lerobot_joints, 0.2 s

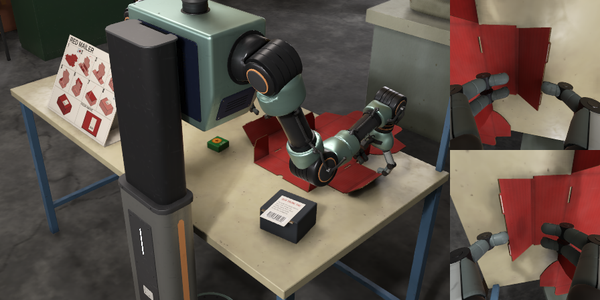R joints 18 5 89 13 -107 -88, 512 -233 73, 0 14 -99, -1 99 14, 44, tips 0 -31 129, 12 30 130, -12 30 130. L joints 18 3 90 12 -107 -87, 508 224 74, 0 -15 -99, 0 99 -15, 44, tips 0 31 130, 12 -30 130, -12 -30 131. Torso joints 766. Base. Camera -774 -1050 1048, 56 64 -52, 75 -66 -3
{"right_j1.pos": 18.3, "right_j2.pos": 4.6, "right_j3.pos": 88.9, "right_j4.pos": 13.1, "right_j5.pos": -106.9, "right_j6.pos": -88.0, "right_grip.pos": 35, "right_thumb_x.pos": 0.0, "right_thumb_y.pos": -31.2, "right_thumb_z.pos": 129.3, "right_index_x.pos": 11.5, "right_index_y.pos": 29.9, "right_index_z.pos": 130.2, "right_middle_x.pos": -11.5, "right_middle_y.pos": 29.9, "right_middle_z.pos": 130.2, "left_j1.pos": 17.7, "left_j2.pos": 3.3, "left_j3.pos": 90.0, "left_j4.pos": 12.2, "left_j5.pos": -107.3, "left_j6.pos": -87.1, "left_grip.pos": 35, "left_thumb_x.pos": 0.0, "left_thumb_y.pos": 31.3, "left_thumb_z.pos": 129.6, "left_index_x.pos": 11.5, "left_index_y.pos": -29.8, "left_index_z.pos": 130.2, "left_middle_x.pos": -11.5, "left_middle_y.pos": -29.9, "left_middle_z.pos": 130.8, "t1.pos": 765.6, "forward.pos": 0.0, "left.pos": 0.0, "turn_left.pos": 0.0}

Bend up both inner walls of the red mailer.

{"right_j1.pos": 18.3, "right_j2.pos": 4.5, "right_j3.pos": 88.7, "right_j4.pos": 13.1, "right_j5.pos": -106.7, "right_j6.pos": -88.0, "right_grip.pos": 35, "right_thumb_x.pos": 0.0, "right_thumb_y.pos": -31.7, "right_thumb_z.pos": 129.8, "right_index_x.pos": 11.5, "right_index_y.pos": 30.1, "right_index_z.pos": 130.3, "right_middle_x.pos": -11.5, "right_middle_y.pos": 30.1, "right_middle_z.pos": 130.3, "left_j1.pos": 17.8, "left_j2.pos": 3.3, "left_j3.pos": 89.6, "left_j4.pos": 12.1, "left_j5.pos": -107.1, "left_j6.pos": -87.2, "left_grip.pos": 35, "left_thumb_x.pos": 0.0, "left_thumb_y.pos": 31.2, "left_thumb_z.pos": 129.8, "left_index_x.pos": 11.5, "left_index_y.pos": -30.1, "left_index_z.pos": 130.3, "left_middle_x.pos": -11.5, "left_middle_y.pos": -29.5, "left_middle_z.pos": 130.9, "t1.pos": 765.6, "forward.pos": -0.1, "left.pos": 0.1, "turn_left.pos": 0.0}
